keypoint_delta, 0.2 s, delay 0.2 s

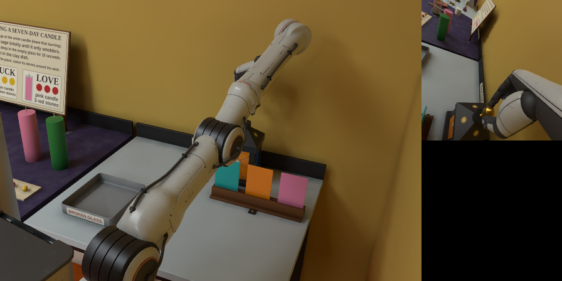R 142 543 1316, 0 100 1, -63 -1 78, 10, tips 22 45 176, 22 88 178, 10 64 89, -15 60 80, -31 60 72. Base. Camera 1667, 2 45 89, 100 -4 0

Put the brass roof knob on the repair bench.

R502498498493500506506500490t500514496i502485496m500500500r500500500l501500500 B500500500
